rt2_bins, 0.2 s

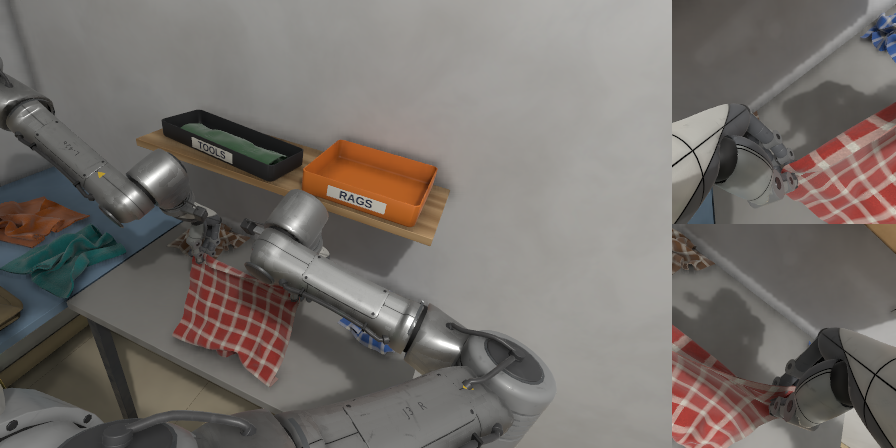R 561 -136 198, -21 0 -98, 98 0 -21, 0, tips 17 43 135, 27 54 136, 6 52 136, -11 52 131. L 563 101 185, -21 0 -98, -98 0 21, 0, tips 18 -45 133, 26 -59 135, 6 -59 136, -11 -53 132. Base. Camera 62 -352 752, 78 25 -57, 38 -91 13

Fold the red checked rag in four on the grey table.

0 141 128 117 127 121 128 255 128 128 128 128 128 128 128 128 128 128 128 128 141 128 117 128 121 128 255 128 128 127 128 128 128 128 128 128 128 128 128 128 128 128
